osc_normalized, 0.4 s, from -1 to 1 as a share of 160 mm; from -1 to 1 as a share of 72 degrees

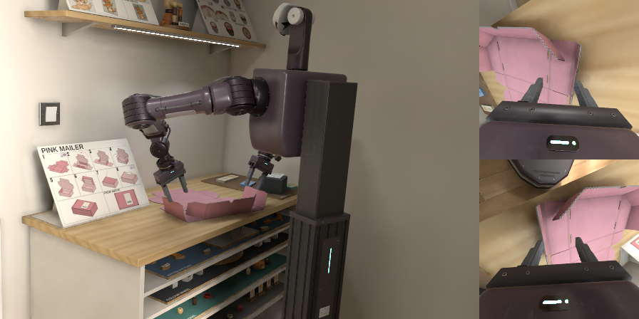R 466 -194 93, -1 42 -91, -3 91 42, 64. L 451 194 93, 2 -41 -91, -3 91 -41, 64. Base. Camera -1112 1118 569, 78 -60 -18, -60 -79 7

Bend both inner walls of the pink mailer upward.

[-0.007, 0.096, 0.047, -0.034, 0.002, -0.004, -0.17, 0.000, -0.096, 0.045, 0.026, 0.002, -0.003, -0.16, 0.000, 0.000, 0.000]
